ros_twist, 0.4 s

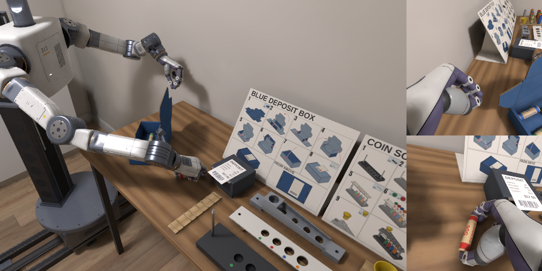R 740 -278 798, -11 30 -95, 94 35 0, 73, tips 15 5 125, 24 94 125, 6 91 125, -10 40 64, -21 39 58. L 607 90 975, 8 -50 -86, -100 -2 -8, 0, tips 16 -43 124, 23 -53 125, 6 -50 125, -10 -41 61, -21 -40 55. Base. Camera 914 -1066 1553, -12 80 -58, 99 15 0

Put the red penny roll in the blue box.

right_twist: {linear: {x: 0.001, y: -0.001, z: 0.087}, angular: {x: 0.00, y: 0.00, z: 0.00}}
right_gripper: {position: 0.052}
right_thumb: {thumb_x: 0.002, thumb_y: 0.012, thumb_z: -0.003}
right_index: {index_x: -0.001, index_y: -0.024, index_z: -0.002}
right_middle: {middle_x: -0.001, middle_y: -0.008, middle_z: -0.002}
right_ring: {ring_x: 0.000, ring_y: 0.000, ring_z: -0.007}
right_little: {little_x: 0.001, little_y: 0.002, little_z: -0.006}
left_twist: {linear: {x: 0.000, y: 0.000, z: 0.000}, angular: {x: 0.00, y: 0.00, z: 0.00}}
left_gripper: {position: 0.000}
left_thumb: {thumb_x: 0.000, thumb_y: 0.000, thumb_z: 0.000}
left_index: {index_x: 0.000, index_y: 0.000, index_z: 0.000}
left_middle: {middle_x: 0.000, middle_y: 0.000, middle_z: 0.000}
left_ring: {ring_x: 0.000, ring_y: 0.000, ring_z: 0.000}
left_little: {little_x: 0.000, little_y: 0.000, little_z: 0.000}
cmd_vel: {linear: {x: 0.000, y: 0.000}, angular: {z: 0.000}}
